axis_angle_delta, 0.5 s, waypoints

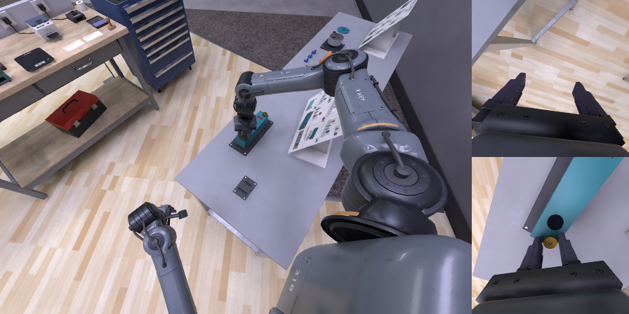R 418 -505 95, -1 0 -100, -81 -59 1, 34. L 464 -9 62, -1 -5 -100, -56 83 -3, 94. Base. Camera 193 -55 813, 24 -40 -88, -86 -52 0

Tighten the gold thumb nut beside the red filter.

right position: 0.0 0.1 0.0; rotation: 0.00 0.00 1.00 65.7
left position: 0.0 0.0 0.0
base: 0.0 0.0 0.0
